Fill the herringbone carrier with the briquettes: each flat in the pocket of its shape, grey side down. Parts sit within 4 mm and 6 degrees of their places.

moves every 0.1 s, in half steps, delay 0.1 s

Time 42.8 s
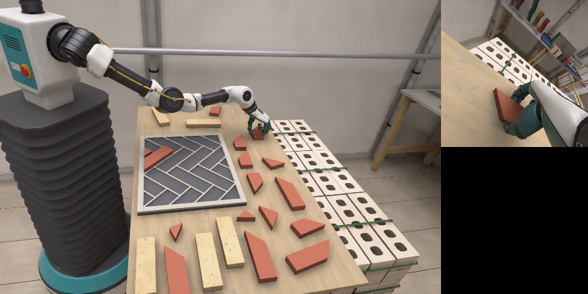C535 R561671539500600500598500520044t515516624i524575626m506575625r490540564l479539557e463620502

R496480500r500500497
R496462500500498500500r500500497l500500498
R492446495500492498500m499482494r500500497l500500498
R486442493500486500500
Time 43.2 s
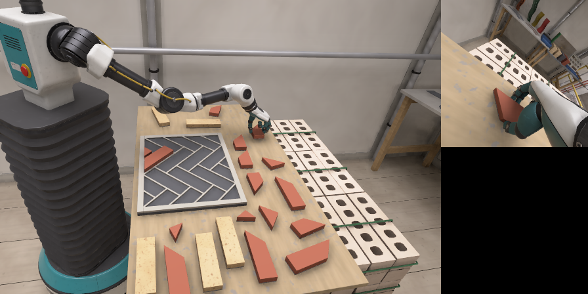C535 R561667540500600500598500521043t515516625i523575625m507575625r490540560l479539554e463620499

R477450488502476500500r500501497l500501498
R471462486502468500500
R467474483500462500500
R467480485500460500500r499501499l500501499
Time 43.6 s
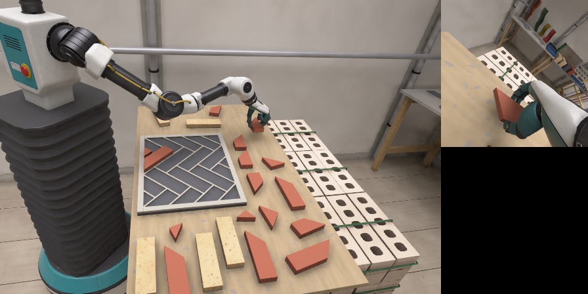C535 R556659537500600500592500539043t516516625i523575625m506575625r490541557l479540552e464620485

R465486487500460500500
R465488485500460502500
R465492485502460502500r500502499l500501499
R467494483502460500500
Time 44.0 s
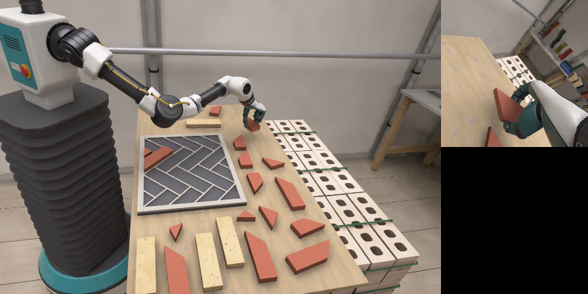C535 R550657534500600499577500564043t516516625i523575625m506575625r490542556l478541551e466616471

R467496483500460500500
R467494483500460500500
R467494485502460500500
R467494485502460502500
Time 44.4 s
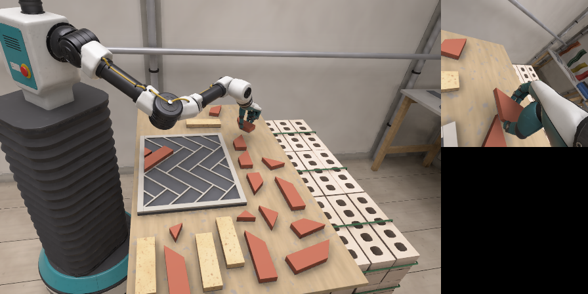C535 R543657531500600500555500583043t516516625i523575625m506575625r490543556l478542551e467608460

R469494486500460502500
R469496484500460500500
R467496483500460500500
R467494485500460500500
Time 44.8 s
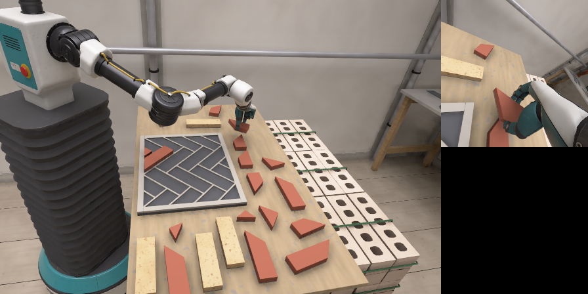C535 R537657528500600500528500596043t516516625i523575625m506575625r490543556l478542551e468600455

R467494485500462500500
R467496483500462502500
R467496483500460502500
R467494485500460500500
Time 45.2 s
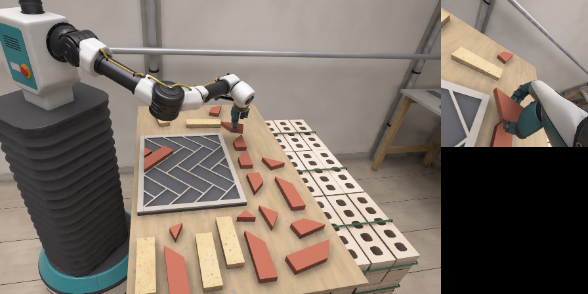C535 R531657525500600500500500600043t516516625i523575625m506575625r490543556l478542551e469596454

R465494485500460500500
R465496485500460500500
R465496485500460500500
R465496485500460502500
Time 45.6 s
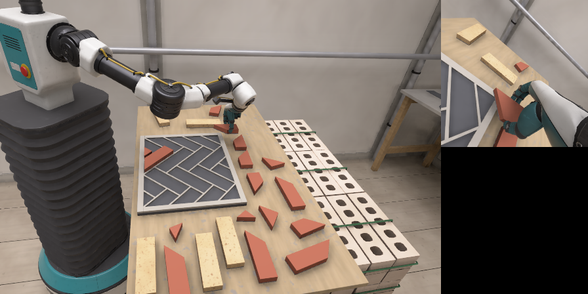C535 R525657522500600500475500597043t516516625i523575625m506575625r490543556l478542551e469595454

R467494485500462502500
R467496485500462500500
R465496483500460500500
R465496483498460500500
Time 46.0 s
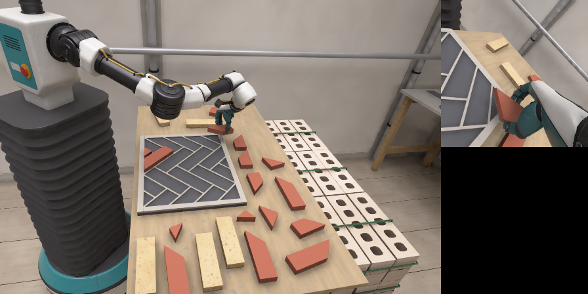C535 R518657519500600500445500583043t516516625i523575625m506575625r490543556l478542551e470596455

R465498485498460500500
R465500485500460500500
R465500485500460500500
R467500485500462500500
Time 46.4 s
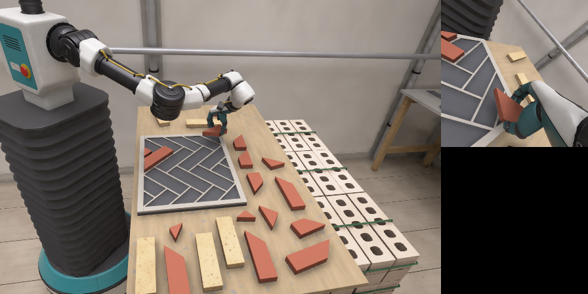C535 R511657515501600500423500564043t516516625i523575625m506575625r490543556l478542551e469598455

R467500485500464502500
R469500488498466502500
R477500490498472500500
R483498493500480500500
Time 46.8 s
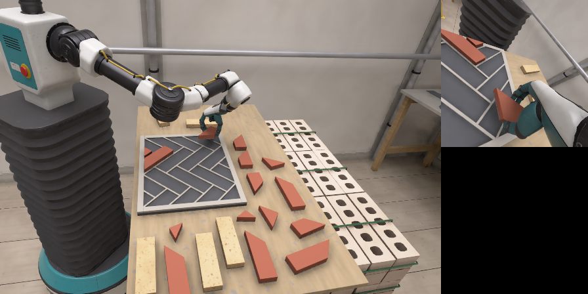C535 R505658513500600500409500541043t516516625i523575625m506575625r490543556l478542551e469600456

hold
hold
hold
B499499499
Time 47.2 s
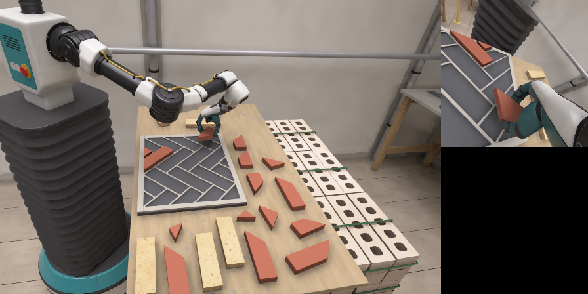C535 R504658512500600500407500536043t516516625i523575625m506575625r490543556l478542551e469600456

B496495497
B492490493
B487486489
B483482485
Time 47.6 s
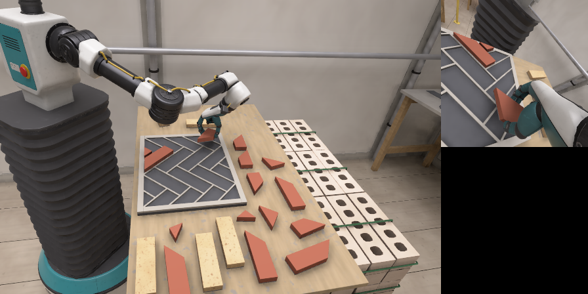C535 R506659505500600500407500538043t516516625i523575625m506575625r490543556l478542551e469600449

B479477481
B476474479
B473472477
B472471476
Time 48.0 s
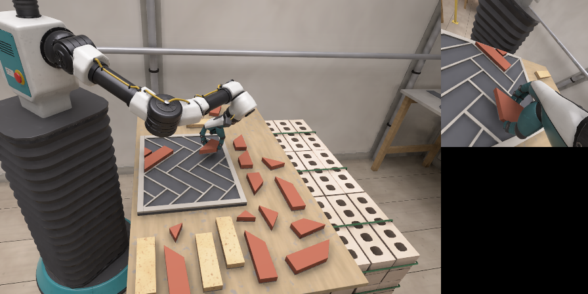C535 R509659482500600500410500543043t516516625i523575625m506575625r490543556l478542551e470600429

B472470475
B473470476
B474471477
B475473478
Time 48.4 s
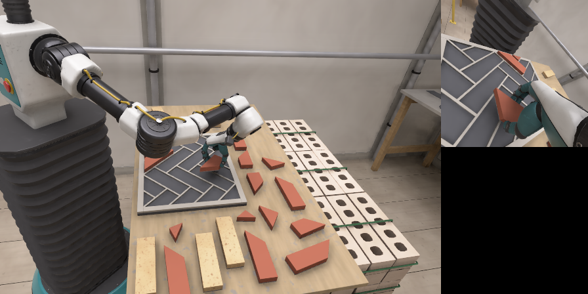C535 R512658455500600500413500549043t516516625i523575625m506575625r490543556l478542551e469600405

B477476480
B481479483
B485483487
B489488491
